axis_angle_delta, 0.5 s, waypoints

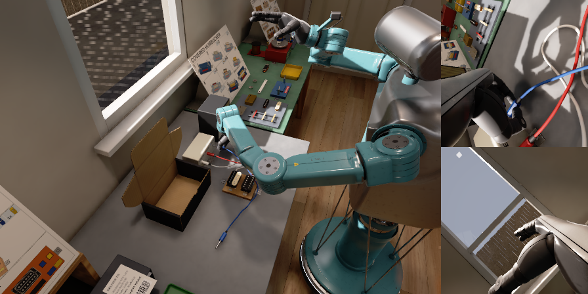R 523 62 1296, 53 84 12, 83 -54 16, 96, tips 15 -12 123, 21 106 124, 4 106 125. L 641 137 811, 31 31 -90, -7 95 30, 2, tips 18 -34 106, 18 -58 107, 6 -44 65. Base. Camera 230 875 1619, 35 -64 -69, -88 -47 -2

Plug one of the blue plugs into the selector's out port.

left position: 1.7 0.3 0.1; rotation: -0.09 -0.43 0.90 0.1; gripper: 0.0; thumb: 0.1 -1.2 -0.5; index: 0.2 1.2 -0.7; middle: 0.0 -0.1 -0.2
